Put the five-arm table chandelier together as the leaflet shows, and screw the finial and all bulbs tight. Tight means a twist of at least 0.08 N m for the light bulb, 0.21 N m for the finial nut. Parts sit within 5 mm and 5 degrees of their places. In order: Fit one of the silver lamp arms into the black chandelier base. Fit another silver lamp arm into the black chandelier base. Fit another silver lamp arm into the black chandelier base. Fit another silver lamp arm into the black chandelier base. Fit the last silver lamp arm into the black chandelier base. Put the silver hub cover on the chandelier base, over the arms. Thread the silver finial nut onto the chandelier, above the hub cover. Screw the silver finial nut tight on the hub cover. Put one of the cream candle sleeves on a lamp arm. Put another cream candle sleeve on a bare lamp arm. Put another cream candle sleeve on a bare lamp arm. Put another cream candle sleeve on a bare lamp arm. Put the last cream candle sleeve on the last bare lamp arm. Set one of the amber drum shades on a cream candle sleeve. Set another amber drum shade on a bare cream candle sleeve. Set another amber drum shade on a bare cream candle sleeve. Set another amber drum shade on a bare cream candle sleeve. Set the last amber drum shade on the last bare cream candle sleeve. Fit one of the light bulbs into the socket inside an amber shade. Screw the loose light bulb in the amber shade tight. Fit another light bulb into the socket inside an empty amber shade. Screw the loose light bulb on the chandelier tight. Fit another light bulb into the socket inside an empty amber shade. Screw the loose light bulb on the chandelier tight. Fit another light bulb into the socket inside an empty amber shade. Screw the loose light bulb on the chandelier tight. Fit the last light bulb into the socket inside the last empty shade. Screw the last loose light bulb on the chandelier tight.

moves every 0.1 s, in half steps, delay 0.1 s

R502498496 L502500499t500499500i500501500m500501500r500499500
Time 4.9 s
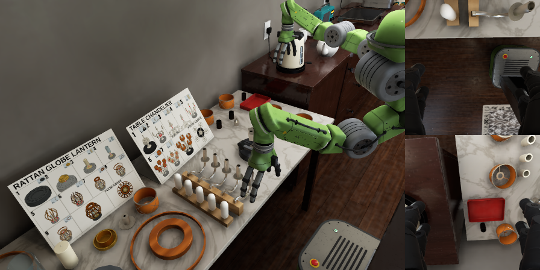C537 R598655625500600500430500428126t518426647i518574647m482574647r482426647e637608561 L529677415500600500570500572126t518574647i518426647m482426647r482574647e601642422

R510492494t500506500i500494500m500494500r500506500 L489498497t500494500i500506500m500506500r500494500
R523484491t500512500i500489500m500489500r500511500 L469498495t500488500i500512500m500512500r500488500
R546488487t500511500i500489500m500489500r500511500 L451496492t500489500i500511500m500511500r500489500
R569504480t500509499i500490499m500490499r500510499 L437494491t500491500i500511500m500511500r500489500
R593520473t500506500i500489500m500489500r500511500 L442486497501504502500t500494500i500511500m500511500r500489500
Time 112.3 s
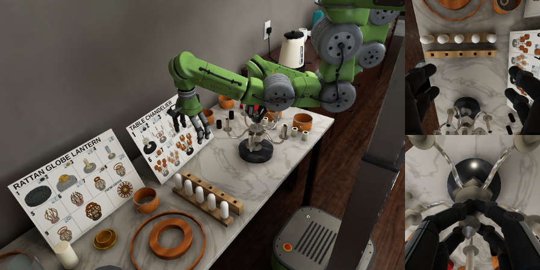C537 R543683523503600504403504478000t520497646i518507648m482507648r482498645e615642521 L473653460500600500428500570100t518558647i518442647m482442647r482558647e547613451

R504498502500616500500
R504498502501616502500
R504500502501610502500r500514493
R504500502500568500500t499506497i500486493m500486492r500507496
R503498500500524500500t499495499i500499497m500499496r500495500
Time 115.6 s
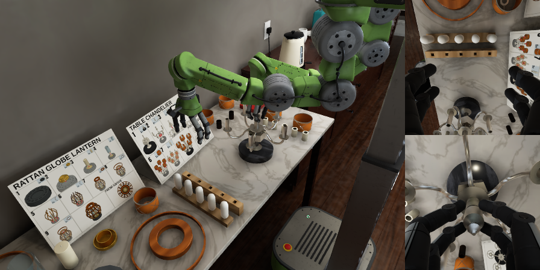C537 R544682523500600500438500421017t519484646i518516646m482517647r482483647e619640521 L473653459500600500428500570100t518558647i518442647m482442647r482558647e547614451

R503498500500390500500
R503498500500390500500
R503498500500390500500
R503500500501390502500
R503498500501390502500
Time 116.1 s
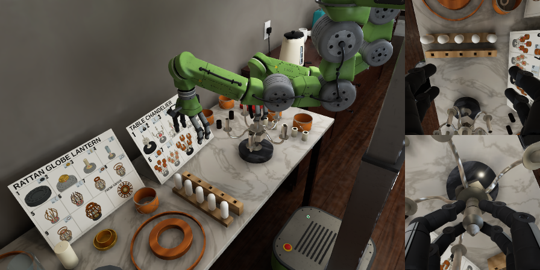C537 R544682523500600500535500406017t519484646i518516646m482517647r482483647e620637522 L473653459500600500428500570100t518558647i518442647m482442647r482558647e547614451

R503498500500392500500
R503498500500392500500
R503498500501390502500
R503500500501390502500
R503500500500390500500
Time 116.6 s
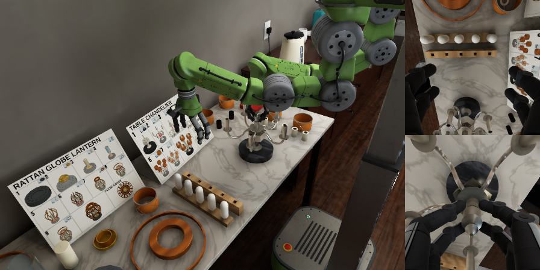C537 R544682523500600500598500481017t519484646i518516646m482517647r482483647e621633521 L473653459500600500428500570100t518558647i518442647m482442647r482558647e547614451

R504498499500390500500
R504498502501390502500
R503498500501390502500t500503500i500498500m500497500r500503500
R503498500500390500500t500505500i500495500m500495500r500506500
R503498500500398500500t500505500m500495500
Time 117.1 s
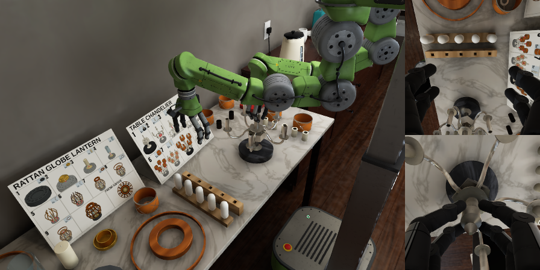C537 R544682523500600500567500574014t519485647i518516646m482515647r482485647e621629521 L473653459500600500428500570100t518558647i518442647m482442647r482558647e547614451

R503500500500436500500t500505500i500495500m500495500r500506500
Rt500505500i500495500m500495500r500506500
Rt500505500i500495500m500495500r500506500
Rt500505500i500495500m500494500r500501500
R504498502500508500500t499502499i500497499m500497499r500504498
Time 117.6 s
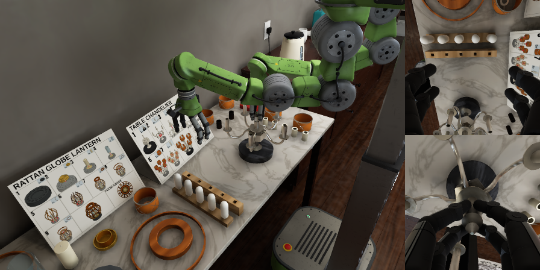C537 R544682523500600500534500594001t519492647i518509647m482508647r482492648e621627521 L473653459500600500428500570100t518558647i518442647m482442647r482558647e547614451

R504498502500544500500t499505497i500492496m500492496r500510495
R504500502500586500500t499510495i500486493m500487493r500517492
R504498499498608501500t500511494i500485492m500485492r500518491
R504496499498610501500t500511495
R503496500500610500500m500485492
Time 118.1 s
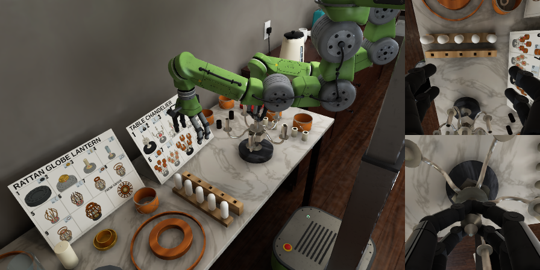C537 R544683523500600499583501556000t519495645i518503644m482503645r482496645e621630522 L473653459500600500428500570100t518558647i518442647m482442647r482558647e547614451

R503496500500610500500m500488494
R503496500500610500500
R503496503500610500500r500515493
R503496503500610500500i500488494
R503496503500610500500
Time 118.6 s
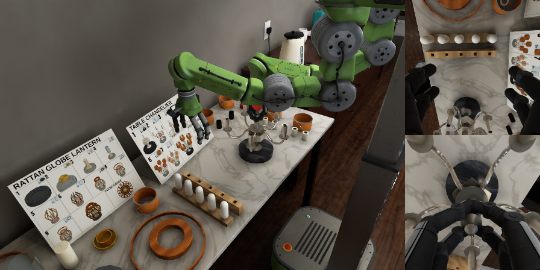C537 R544683523500600500591500459000t520495646i518503644m482503645r482497646e621634521 L473653459500600500428500570100t518558647i518442647m482442647r482558647e547614451

R505496503500610500500
R505496503500610500500t499510495
R505498503500610500500m500487493
R505496503500610500500i500487494
R507496502500610500500m500486493r500514492
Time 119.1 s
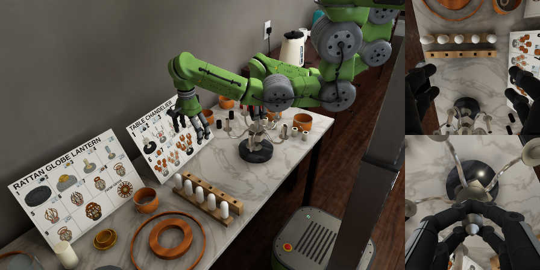C537 R544683523499600500512500401000t520496645i518504645m482504645r482498646e620639522 L473653459500600500428500570100t518558647i518442647m482442647r482558647e547613451

R507498502500610500500
R507498502500612500500
R506496500500610500500
R506498500498610501500
R506498500498610501500
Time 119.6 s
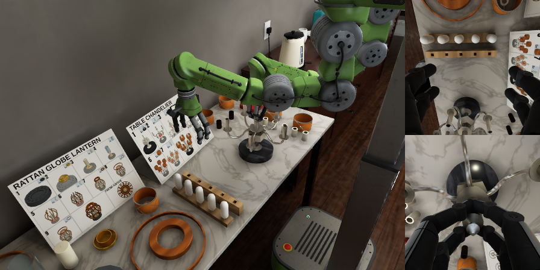C537 R544683523500600500421500438000t520497645i518504646m482504646r482499645e619642521 L473653459500600500428500570100t518558647i518442647m482442647r482558647e547613451

R506498500499610498500
R504498502499610498500
R504498502500610500500
R504498502500608500500r500513493
R504498502500610500500t499503498i500492495m500491495r500507496
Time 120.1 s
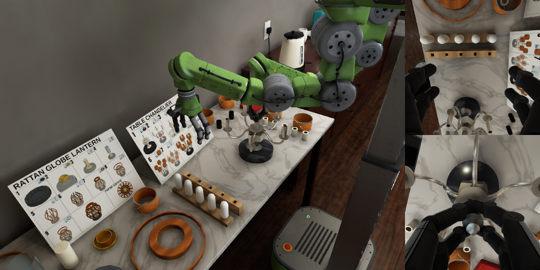C537 R544683523500600500406500535000t520498645i518504646m482505646r482498645e617645522 L473653459500600500428500570100t518558647i518442647m482442647r482558647e547614451

R504498502500602500500t499493500i500503499m500503499r500495499
R506498500500564500500t499487502i500511501m500511501r500486501
R506496500500524500500t499486502i500513502m500513502r500484502
Rt499490502i500513502m500512502r500486502
Rt499497500i500509501m500505501r500495501
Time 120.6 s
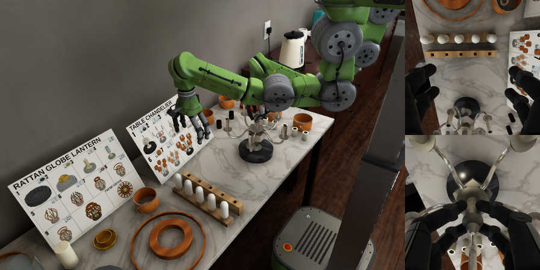C537 R544682523500600500442500581014t519484647i518514646m482514646r482485646e617647522 L473653459500600500428500570100t518558647i518442647m482442647r482558647e547613451

R501498502501492502500i500502500m500501500
R501498502501454502500t500501500i500498500m500499500r500502500
R503500500500414500500t500501500
R503500500500394500500
R503498500500390500500
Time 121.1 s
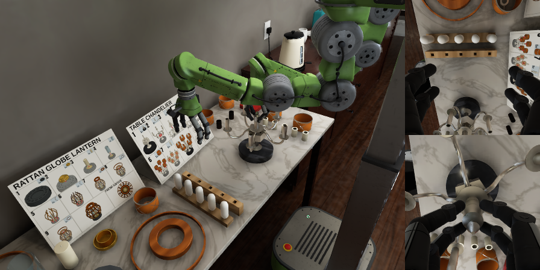C537 R544683523500600500413500550018t518483647i518517647m482517647r482483647e617647522 L473653459500600500428500570100t518558647i518442647m482442647r482558647e547614451

R503498500500390500500
R504498499500390500500
R503498500500390500500
R503498500500390500500
R503500500500392500500
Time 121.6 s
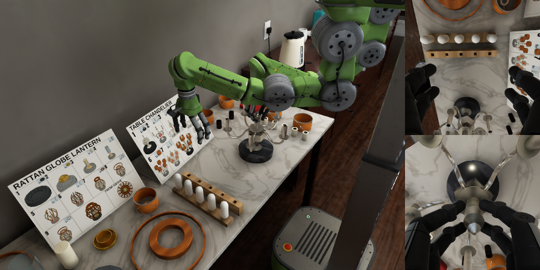C537 R544682523500600500412500452017t518483647i518517647m482517647r482484647e618644522 L473653459500600500428500570100t518558647i518442647m482442647r482558647e547614451

R503500500501390502500
R503498500501390502500
R503498500500390500500
R503498500500390500500
R503498500500390500500
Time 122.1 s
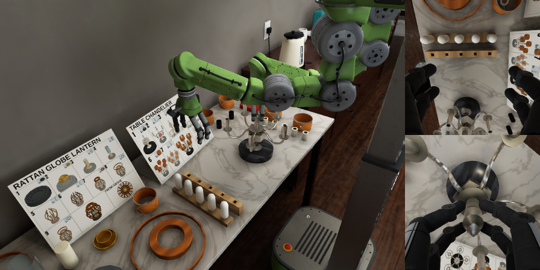C537 R544682523500600500495500400017t518483647i518517647m482517647r482484647e619641522 L473653459500600500428500570100t518558647i518442647m482442647r482558647e547614451

R503498500500390500500
R503498500501390502500
R503500500501390502500
R503500500501390502500
R503498500500392500500
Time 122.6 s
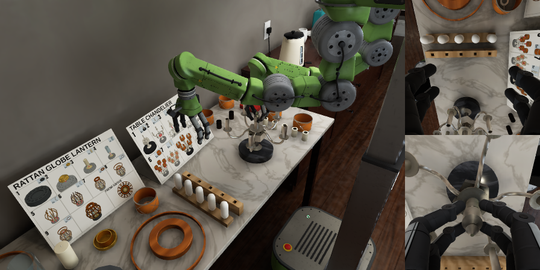C537 R544683523500600500583500444017t518483647i518517647m482517647r482484647e620637522 L473653459500600500428500570100t518558647i518442647m482442647r482558647e547614451

R503498500500392500500
R503498500500390500500
R503498500501390502500
R504500499501390502500
R504500499500390500500t500503500i500496500m500497500r500503500
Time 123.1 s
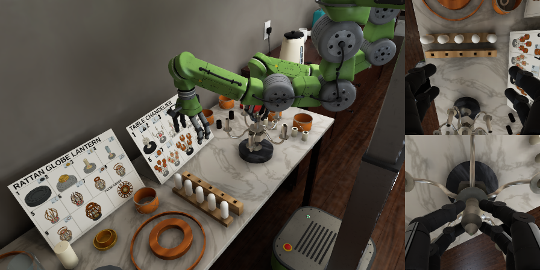C537 R544682523500600500591500541017t518483647i518517647m482517647r482484647e620633521 L473653459500600500428500570100t518558647i518442647m482442647r482558647e547614451

R503498500500390500500t500505500i500494500m500495500r500505500
R503498503500398500500t500505500i500494500m500495500r500505500
R503498500500436500500t501500500i500494500m500495500r500505500
Rt500499500i500494500m500495500r500506500e506476500
Ri500494500m500494500r500506500e506480500
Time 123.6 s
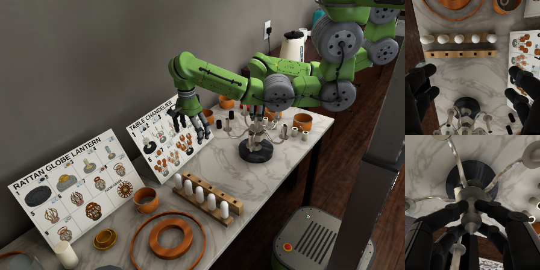C537 R544682523500600500534500594007t519487647i518510647m482511647r482489647e621630521 L473653459500600500428500570100t518558647i518442647m482442647r482558647e547614451

R503498500498500501500i500499499m500494500r500506500
Rt500503499i500494497m500496498r500504498
R503500500t500508497i500488494m500491495r500510495
R503500500500508500500t500511495i500482491m500486492r500515491
R503498500500546500500t500508496i500484492m500488493r500513493
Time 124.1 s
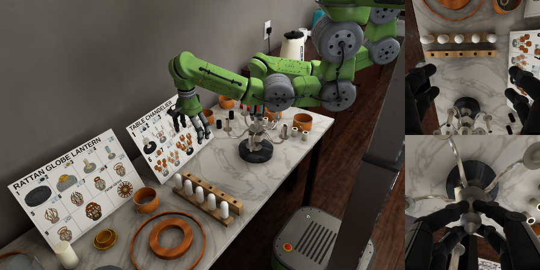C537 R544683523500600500535501594001t518490646i518507646m482506646r482494646e621628522 L473653460500600500428500570100t518558647i518442647m482442647r482558647e547614451

R504498499500586500500t500508496i500486493m500487493r500514492
R504496499500606500500m500486493
R504496499500610500500t500508497i500487494r500514493
R503496500500610500500t500501502i500501502m500502501r500501501
R503496500500610500500
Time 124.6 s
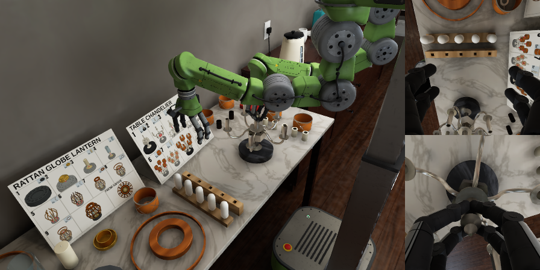C537 R544683523500600500593500538000t519491645i518503645m482506646r482494646e621631522 L473653459500600500428500570100t518558647i518442647m482442647r482558647e547614451

R503498500500610500500t499503501
R503500500500610500500t499502498i500496498m500495498r500505497
R503500503500610500500t500506496i500490495m500489495r500511494
R504500502500610500500t500510494i500484491m500483492r500517491
R503498503500610500500t500511495i500484492
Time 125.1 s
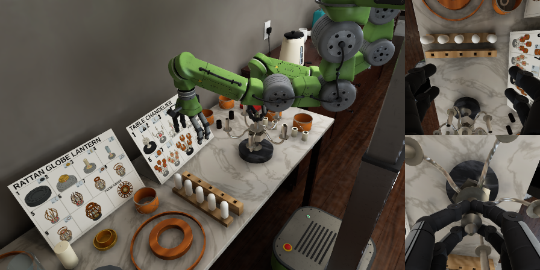C537 R544683523500600500580500441000t519491646i518504646m482507646r482495646e620636521 L473653459500600500428500570100t518558647i518442647m482442647r482558647e547614451

R504498502500610500500e496506501
R505498503500610500500
R505498503500610500500
R505498503498610501500
R505498503498610501500
